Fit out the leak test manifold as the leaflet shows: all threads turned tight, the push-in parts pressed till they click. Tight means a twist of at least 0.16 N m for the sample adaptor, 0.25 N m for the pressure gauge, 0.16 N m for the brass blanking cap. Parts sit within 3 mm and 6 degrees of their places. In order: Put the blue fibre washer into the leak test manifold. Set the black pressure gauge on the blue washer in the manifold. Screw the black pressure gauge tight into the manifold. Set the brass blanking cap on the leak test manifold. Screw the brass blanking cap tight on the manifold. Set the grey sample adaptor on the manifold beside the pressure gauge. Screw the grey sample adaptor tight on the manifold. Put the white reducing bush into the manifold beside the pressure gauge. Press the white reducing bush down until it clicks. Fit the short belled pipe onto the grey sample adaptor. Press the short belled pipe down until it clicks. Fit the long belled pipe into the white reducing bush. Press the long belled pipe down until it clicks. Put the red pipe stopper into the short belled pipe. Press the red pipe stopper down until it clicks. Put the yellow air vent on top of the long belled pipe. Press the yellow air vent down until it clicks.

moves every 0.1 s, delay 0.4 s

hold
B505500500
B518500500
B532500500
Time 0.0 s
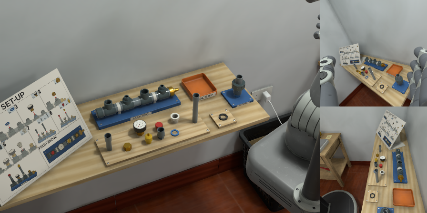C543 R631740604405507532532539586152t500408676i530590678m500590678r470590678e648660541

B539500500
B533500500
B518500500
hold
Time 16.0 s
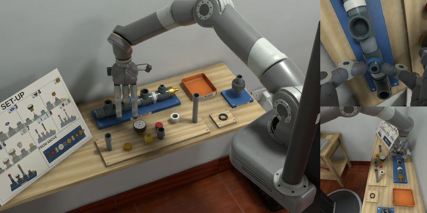C543 R463830620501600497507497400025t500475658i530599675m500523660r470595676e538709585

R501467499i500515490r500517490
R500467500i500510492r500516489
R500472500i500510492r500513490
R500483501i500509492r500509493
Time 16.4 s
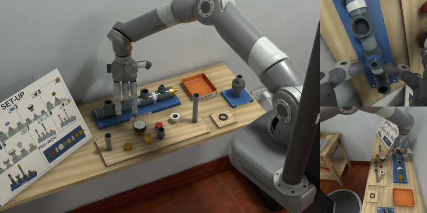C543 R463823620501600498506498400037t500469658i530608670m500529660r470606671e539704584

hold
Ri500504497r500502498
R500501500
hold
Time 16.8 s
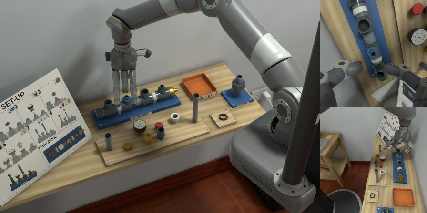C543 R463811620500600498506498400039t500468658i530621660m500530660r470623659e541697582

Rt500493508i500495505m500507507r500498502
Rt500477517i500484512m500526516r500491506
Rt500458519i500473517m500546517r500479513
Rt500450510i500472516m500549509r500474515
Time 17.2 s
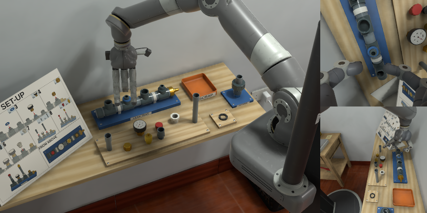C543 R463811620501600497506497400039t500468658i530625657m500530660r470621660e541697582

Rt500466503i500481510r500480510
Rt500480498
Rt500491498m500505500
Rm500502500
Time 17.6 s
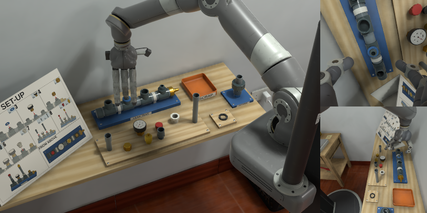C543 R463811620501600497506497400123t500429679i530600673m500575680r470602673e541697582

Rt500502499i500495500m500495500r500495501
R501498499501501502500t500511500i500488500m500488500r500487501
R501497498502503503500t500511499i500489499m500489499r500488500
R503496496503504504500t500509499i500490499m500490499r500490499
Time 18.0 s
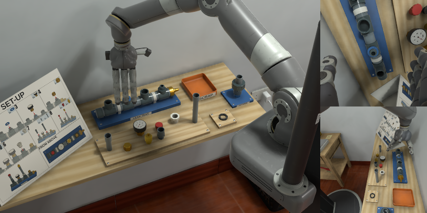C543 R463811620501600497506497400152t500408676i530590678m500590678r470591678e541697582

R503497494504504506500t500507499i500489499m500489499r500490499
R503498492505505507500t500507500i500488500m500488500r500489500
R505499490506506508500t500507500i500487500m500488500r500488500
R506500486506508509500t500507499i500487500m500487500r500488500
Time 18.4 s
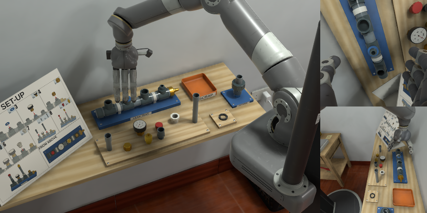C543 R463810619496600501501502400131t500421676i530575678m500575678r470575678e544693582

R508500483505509510500t500508499i500487500m500488500r500488500
R509501480505510511500t500508499i500487500m500488500r500488500
R510503478503512510500t500509500i500487500m500488500r500488500
R509505477501512507500t500510500i500489500m500488500r500488500
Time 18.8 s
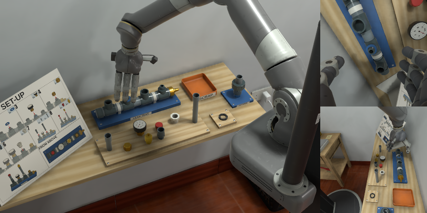C543 R465810615485598510492509401110t500428676i530561678m500561678r470562678e549683579

R509506478499512505500t500512500i500495500m500495500r500495500
R509507478497512502500t500512500i500496500m500496500r500495500
R509508479495512499500t500511500
R507509480493511497500t500506500i500500501m500499500r500499500
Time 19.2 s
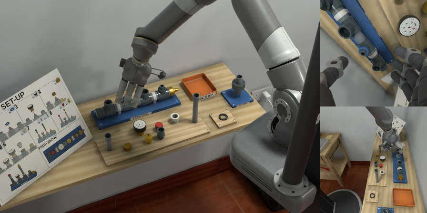C543 R469811606474595519473512404086t500437676i530546678m500547678r470548678e548672569

R507511480492511494500t500502500i500498500m500497500r500497500
R506512483492510492500t500503500i500499500m500499500r500499500
R505512486491509492500t500505500i500499500r500499500
R504511489492508492500
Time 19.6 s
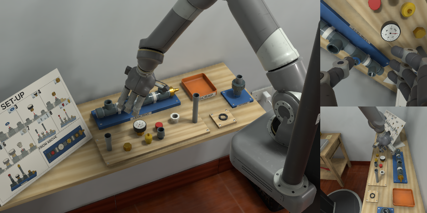C543 R472815596477596517456505410070t500450676i530543678m500543678r470544678e545670564

R503511492493506492500t500501500i500499500m500499500r500499500
R501511493495505494500t500504500i500498500m500498500r500497500
R501511496496504495500t500502500i500499500m500499500r500499500
R501509498497503496500i500501500m500501500
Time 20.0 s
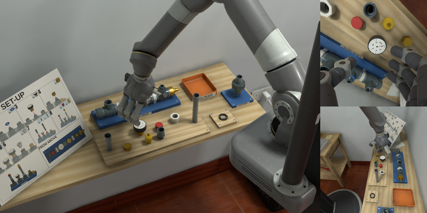C543 R476820589492600506443500418065t500454676i530542678m500542678r470542678e542675567

R501507499498502498500i500501500m500501500r500501500
R500504500499501499500
hold
hold
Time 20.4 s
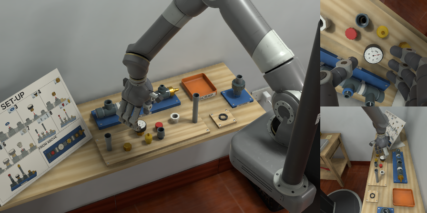C543 R476824588499600501439500421063t500455676i530541678m500541678r470541678e539680570

hold
hold
R500511500
R500521500
R500521500
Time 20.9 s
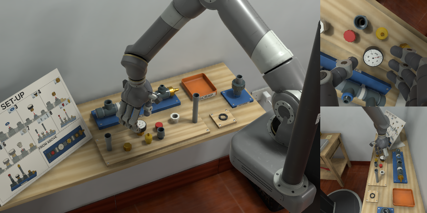C543 R476826588500600500438500421063t500455676i530542678m500542678r470542678e539682570

R500515500
R501508500
hold
hold
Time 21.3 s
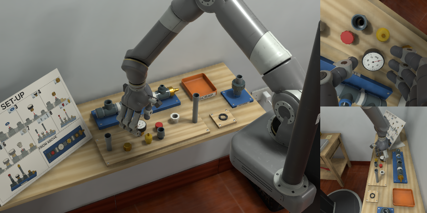C543 R476832588500600500438500421063t500455676i530542678m500542678r470542678e536686572

hold
Rt500504500i500496500m500496500r500496500
Rt500512500i500488500m500488500r500488500
Rt500512500i500488500m500488500r500488500
Rt500512500i500488500m500488500r500488500
Rt500504500i500488500m500501500r500488500
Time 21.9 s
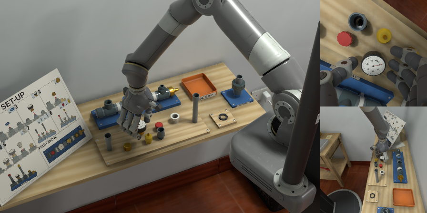C543 R476834588500600500438500421062t500456676i530541678m500541678r470541678e535687572

Rt500499500i500488500r500488500
Rt500506498i500500499m500495498r500500499
Rt500515496i500499498m500488498r500499498
Rt500524493i500495497m500484497r500496497
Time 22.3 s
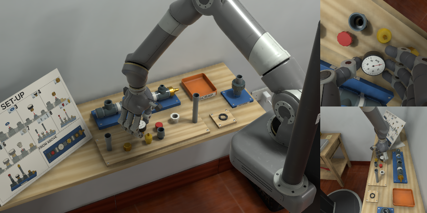C543 R476834588500600500438500421045t500465676i530528678m500533679r470528678e535687572

Rt500524492i500493497m500482496r500493497
R500498499t500522492i500492498m500477494r500493498
R500491500i500492498m500474494
R500482500t500521493m500474493
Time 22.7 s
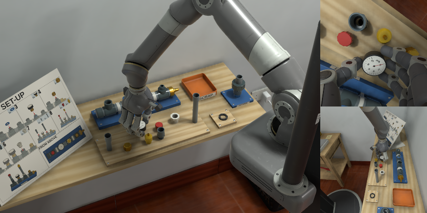C543 R476834588500600500438500421044t500468676i530522677m500535679r470522677e535687572

R501477500
R501478500
R500486500
R500495500
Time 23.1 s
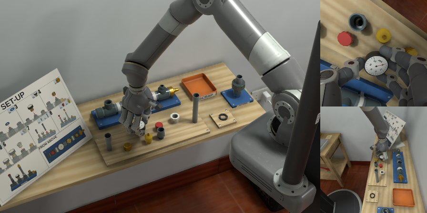C543 R476832588500600500438500421042t500471675i530519676m500537679r470517675e537685571

hold
hold
R498490504500496500500
R496480509499492500500
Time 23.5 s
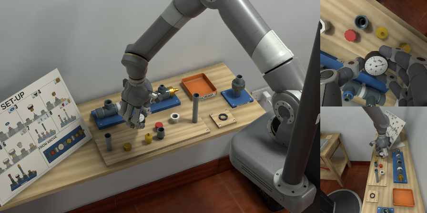C543 R476824588500600500438500421042t500471675i530519676m500537679r470517675e539681570

R492475521499487500500
R487476533498481500500
R483481541498477500500
R482487544498476501500
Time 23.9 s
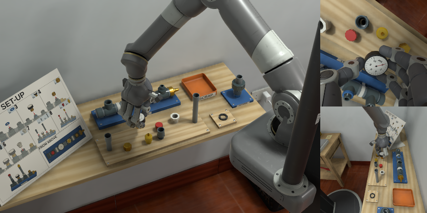C543 R475821589500600500442500419042t500471675i530519676m500537679r470517675e541679571

R482492544498476501500
R483497541498477501500
R488503532498481501500
R492506520499486501500
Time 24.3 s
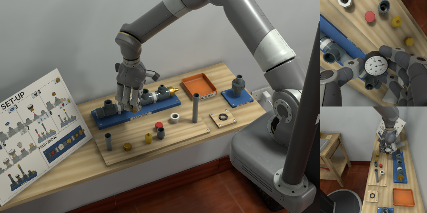C543 R469812604500600497468497405042t500471675i530519676m500537679r470517675e544686578

R496504509500492501500
hold
hold
hold
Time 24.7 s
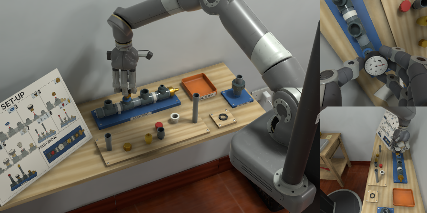C543 R463812619501600493499493400042t500471675i530519676m500537679r470517675e541699583

R500503501501501501500
R500507502
R500507502500501500500
R500505501
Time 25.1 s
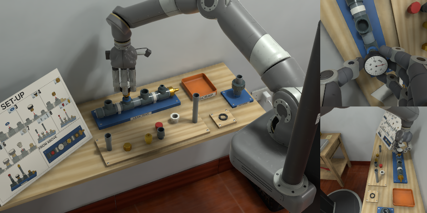C543 R462812621500600493504493400042t500471675i530519676m500537679r470517675e541700584

R500504500
R500504499
R500503500m500474492r500498499
R500502500500501500500
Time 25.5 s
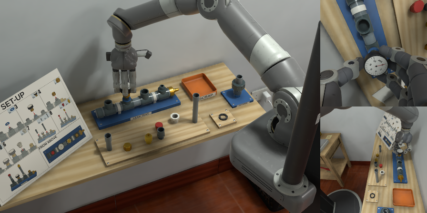C543 R462815621500600494502494400042t500471675i530519676m500537679r470517675e540701584

R500500500500505500500
R501500500500510500500
R501500500500517500500
R501500500500523500500e503496500
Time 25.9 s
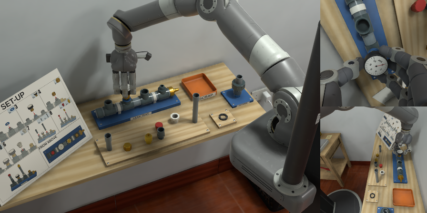C543 R462817621500600494502494400042t500471675i530519676m500537679r470517675e540702584

R502500500500531500500
R502500499500538500500
R502501498500544500500e490484485
R502501498500548500500e482481476
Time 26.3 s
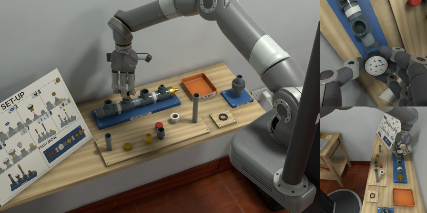C543 R463817621498600494482494402042t500471675i530519676m500536679r470517675e540701584

R501500498501549499500
R500500498501549499500
R500500498500550499500
R499500498500551499500
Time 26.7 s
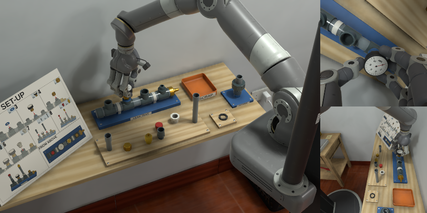C543 R463817621495600496429494430042t500471675i530519676m500536679r470517675e537694578

R498500499500552498500
R497500499500553498500
R497500500499553498500
R497500501498553498500i500495498r500499501
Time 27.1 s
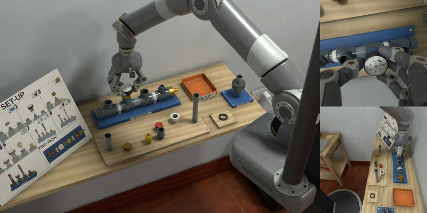C543 R464817620495600500400495499042t500470675i530519676m500536679r470517675e531691571

R497500502499554499500
R498500502499554499500
R499500502499554499500
R499500503499554500500
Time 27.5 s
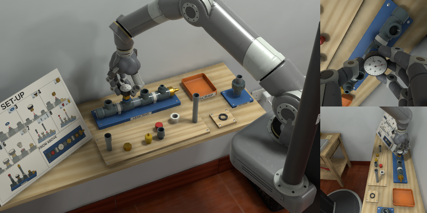C543 R463817619499600501438499578042t500469676i530518676m500535678r470516675e524692564

R500500503500554500500
R500500503500554500500
R500500503500554500500
R501500503500554500500
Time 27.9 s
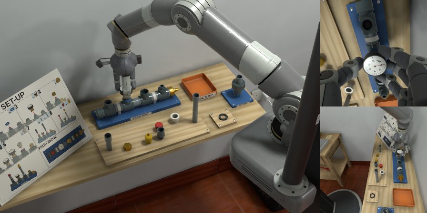C543 R463817619500600500506500600042t500469676i530517676m500535678r470516676e519694558

R502500502500554500500
R502500502500554500500
R502500502500554501500
R503500501500554501500
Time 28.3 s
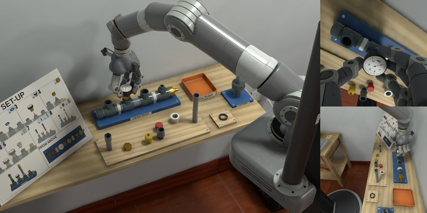C543 R462817619500600500578500563042t500469676i530517676m500535678r470516676e514697552

R503500501500549500500
R503500500500540500500
R503500500500527500500
R502500500500512500500
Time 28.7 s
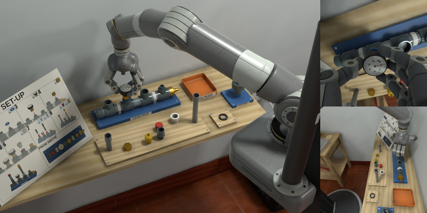C543 R462817620499600500599501485043t500469676i530517676m500535678r470516676e509701547

hold
hold
Rt500518495i500498500m500482496
R503500499500498500500t500506499i500499500m500494499
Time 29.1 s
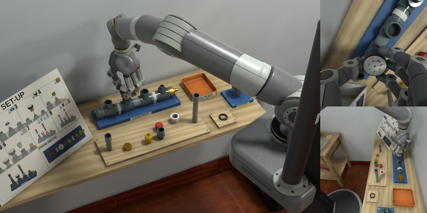C543 R462817620500600500578500437043t500469676i530517676m500535678r470516676e507704544

R503500499500496500500t500499500i500501500m500501500r500501500
R502501499500492500500t500498500i500502500m500502500r500503500
R502500500500481500500t500498499i500504500m500503500r500504500
R501500500500469500500t500497499i500505500m500504500r500505500
R501499500500458500500t500491499i500517501m500509499r500519501
